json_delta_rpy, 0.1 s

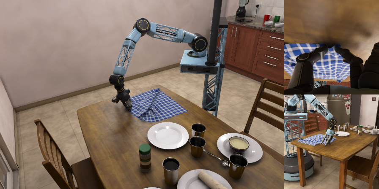R 549 488 25, -17 -19 -97, 78 -63 -1, 22, tips 0 -23 176, 30 125 157, 0 22 178, -30 125 157. Camera 0 1835 968, 26 -83 -50, -96 -27 -5

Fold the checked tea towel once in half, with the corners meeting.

{"arm": {"position": {"x": -0.3, "y": 0.9, "z": 0.0}, "grip": 0.09, "thumb": {"thumb_x": 0.0, "thumb_y": 1.4, "thumb_z": -0.1}, "middle": {"middle_x": 0.0, "middle_y": -1.4, "middle_z": 0.0}}}
